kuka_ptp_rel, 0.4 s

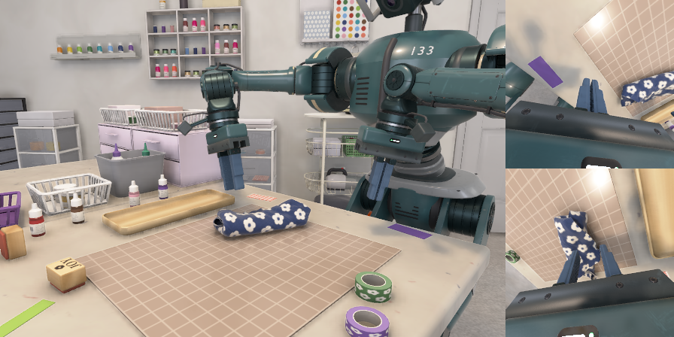R joints 91 54 -96 109 -83 72 -114, 439 -180 88, 2 25 -97, -20 -95 -24, 37. L joints 79 35 -86 139 -106 88 145, 288 64 89, 12 -15 -98, 66 -72 19, 2. Torso joints 275. Base. Camera 889 360 271, -67 -71 -21, -73 68 -1

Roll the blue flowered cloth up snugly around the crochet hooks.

R: PTP_REL {A1 -0.06, A2 0.16, A3 0.08, A4 -0.04, A5 0.19, A6 -0.11, A7 -0.30}
R: GRIP(30.6)
L: GRIP(6.2)
